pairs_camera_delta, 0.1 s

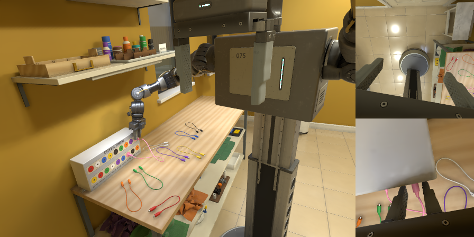R -259 118 1304, -10 88 46, 48 -36 80, 27. L 57 -43 295, 8 92 37, -72 -20 66, 110. Base. Camera 717, -8 -92 -38

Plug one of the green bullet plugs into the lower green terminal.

R: position x=+3 y=-10 z=-29 rotation rx=+1.5 ry=+0.2 rz=+2.5 | L: position x=+0 y=+0 z=+0 rotation rx=-0.1 ry=+0.0 rz=+0.1
